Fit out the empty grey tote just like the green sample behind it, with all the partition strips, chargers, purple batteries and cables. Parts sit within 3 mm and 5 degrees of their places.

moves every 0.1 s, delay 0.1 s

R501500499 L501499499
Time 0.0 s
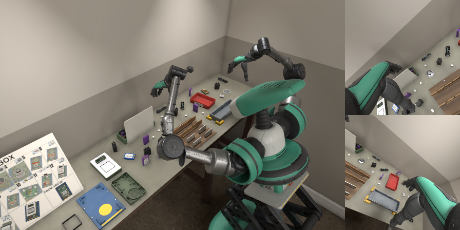C538 R591661543499600500433500575096t515488623i521606624m504606625r487607622l472604602e672663550 L491675504501600499567499426096t515512623i521394624m504394625r487393622l472396602e498672414

L501500499
R500500499 L500501500
R500500500e504496499 Le501495497
Re507492498 Le502491494
R502500499e509490498 L502499499e502489493
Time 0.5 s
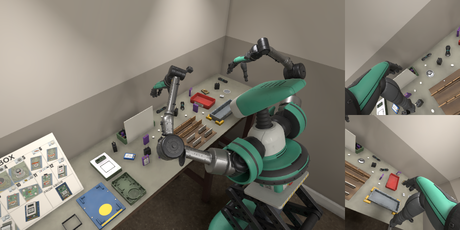C538 R591662543499600500433500574096t515488623i521606624m504606625r487607622l472604602e673662549 L491675505501600499567499426096t515512623i521394624m504394625r487393622l472396602e498671414

Re509491498 Le502490493
Re510489497 Le503487492
Re510487496 Le503486491
R500501499e511486496 Le503485492
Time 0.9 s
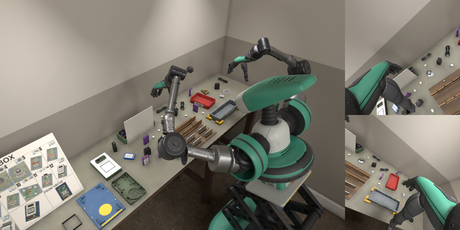C538 R591662543500600500433500575096t515488623i521606624m504606625r487607622l472604602e678656548 L491675504501600499567499426096t515512623i521394624m504394625r487393622l472396602e500664410

Re510486496 Le503485492
R501500499e510486496 Le504485492
R501500499e509486496 Le503485493
R501500499e509486496 L500500500e503485494
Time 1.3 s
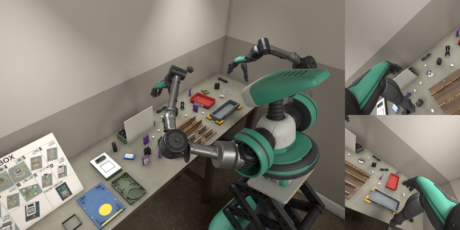C538 R591662543499600500433500575096t515488623i521606624m504606625r487607622l472604602e681651546 L491675504501600499567499426096t515512623i521394624m504394625r487393622l472396602e501659407

Re509486496 Le504485494
R501499499e508486496 Le504485494
Re507487497 L501499499e503486495
R501499499e507487497 Le503486495
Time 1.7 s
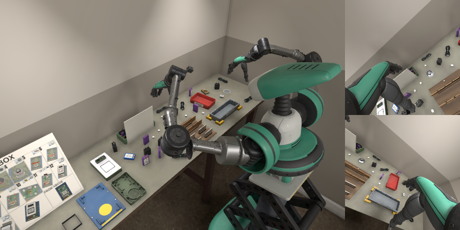C538 R591662543499600500433500575096t515488623i521606624m504606625r487607622l472604602e685645544 L491675504501600499567499426096t515512623i521394624m504394625r487393622l472396602e503653405

Re507485496 Le504484495
R501499499e507485496 L501499499e504484496
Re505488497 Le503487497
R501499499e504492498 Le502492498
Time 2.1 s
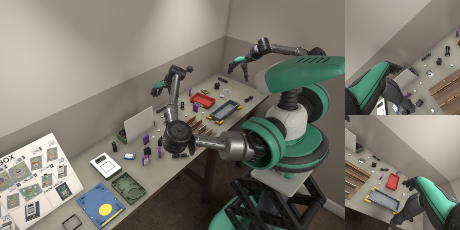C538 R591661543499600500433499575096t515488623i521606624m504606625r487607622l472604602e688639543 L491675504501600499567499426096t515512623i521394624m504394625r487393622l472396602e504646403

Re502496499 L500499499e501496499
hold
hold
L501498499
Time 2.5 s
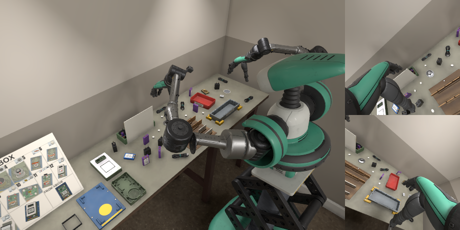C538 R591662543500600500433500575096t515488623i521606624m504606625r487607622l472604602e689637542 L491675504501600499567499426096t515512623i521394624m504394625r487393622l472396602e505644402

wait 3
Rr500499500
Ri501500500m501500500r500482501l500495503
Ri502500500r501452490l503467506
Rm502500500r502437461l507440489
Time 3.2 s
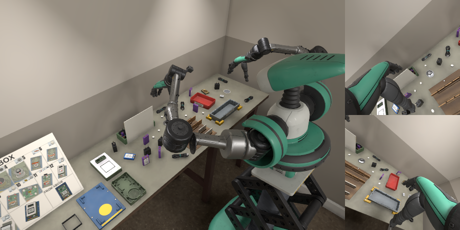C538 R591662543499600500434499575096t515488623i521606624m504606625r487603622l472604603e689637542 L491675504501600499567499426096t515512623i521394624m504394625r487393622l472396602e505644402

Ri502500500r502455449l507441460
Rr502480459l502468454
Rr501497482l501494468
Rr500499496l501501491
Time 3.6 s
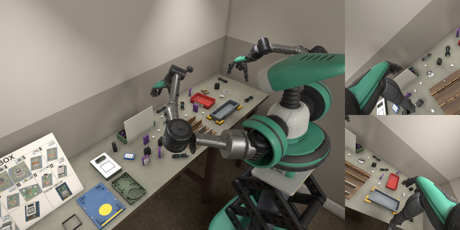C538 R591661543499600500434499575096t515488623i524605624m506606625r490541575l478537572e689637542 L491675504501600499567499426096t515512623i521394624m504394625r487393622l472396602e505644402

R500499499t500502501i500495501m500498500r500501495l501501496
R494499496t500507501i500489501m500492500r500501496
R487500492t500511501i500486501m500488500
R476511487500499500500t500512501i500488500m500488500
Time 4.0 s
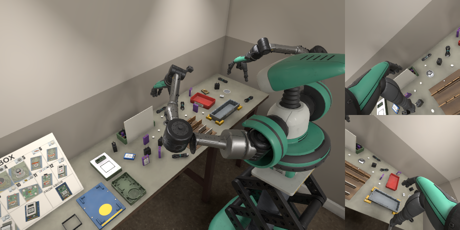C538 R590661542499600500434499575096t515490624i524600625m506604625r490540567l479539560e687636543 L491675504501600499567499426096t515512623i521394624m504394625r487393622l472396602e505644402

R467524483t500513500i500489500m500488500
R461535481500499500500t500512500i500489500m500488500
R457539479t500512500i500489500m500488500
R456540478500498501500t500512500i500489500m500488500e449497505
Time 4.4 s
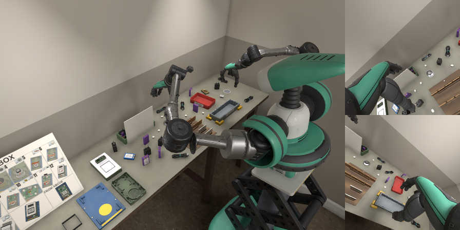C538 R574673535500600500432500574062t515508624i524583626m506586625r490540567l479539560e668632547 L491675504501600499567499426096t515512623i521394624m504394625r487393622l472396602e505644402

R456539477t500511500i500488500m500488500e449498502
R456539477501498501500t500510500i500487500m500488500e445502498
R455541478t500509500i500487500m500488500e444510496
R455540479500499501500t500510500i500494500m500488500e446512492
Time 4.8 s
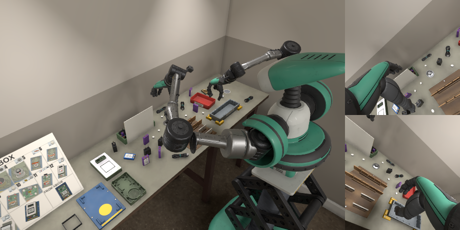C538 R557688527500600500431500572037t515519624i524570626m506573625r490540567l479539560e651632547 L491675504501600499567499426096t515512623i521394624m504394625r487393622l472396602e505643402

R456540478500498502500t500510500i500495500m500495500
R459536479t500506500m500495500
R463533481t500504500
R469529485500499501500t500502499i500497499m500498499
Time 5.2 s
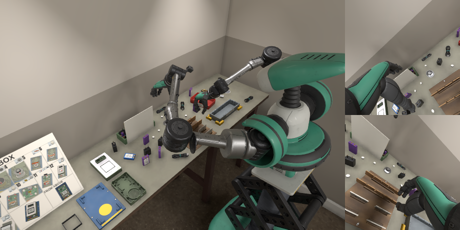C538 R537705518500600500429500571018t515530625i524562626m506563626r490540567l479539560e628638542 L491675504501600499567499426096t515512623i521394624m504394625r487393622l472396602e505643402

R476526488t500509497i499495498m500495498r500500498l500500498
R486522493t500501500i500499500m500499500r500500499l500499500
R494519497t500506498i499498499m500497499r500500499l500500499
R499511500t501510497i499496498m500496498r500500497l500500498
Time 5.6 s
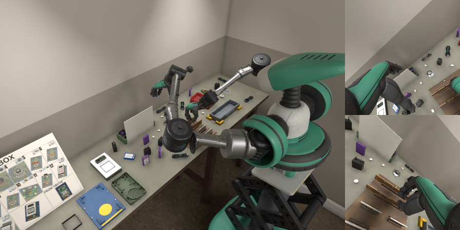C538 R527717513500600500428500570008t515536623i523558625m506559624r490540565l479539559e617645537 L491675504501600499567499426096t515512623i521394624m504394625r487393622l472396602e505643402

Rt500499501i500502501m500501501r500500501l500500501
Ri501504501r500500501
R500499499l500500502
hold
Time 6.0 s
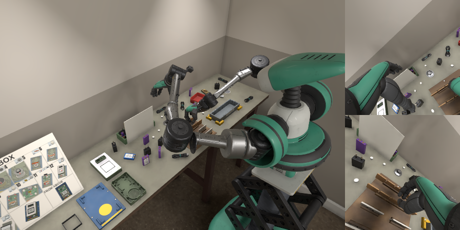C538 R526720513499600500429500570007t515537623i523559625m506559625r490540566l478539559e616647537 L491675504501600499567499426096t515512623i521394624m504394625r487393622l472396602e505643402

R500503499
R501507499t500499500
R501511500
R500513500
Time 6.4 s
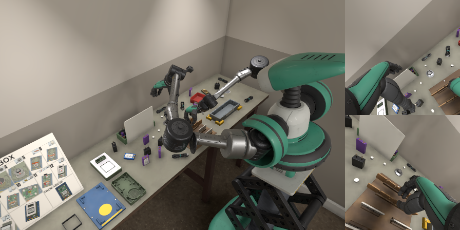C538 R526722513499600500429499570011t515534624i524561625m506560626r490540566l478539560e615648537 L491675504501600499567499426096t515512623i521394624m504394625r487393622l472396602e505643402

R500513499
R501511499
R501508500
R501506500
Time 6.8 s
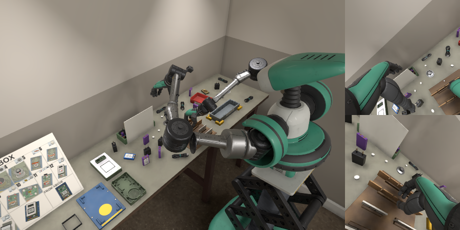C538 R526727513499600500429499570012t515533624i524561625m506560626r490540566l478539560e614650536 L491675504501600499567499426096t515512623i521394624m504394625r487393622l472396602e505643402

hold
R500501499
hold
hold
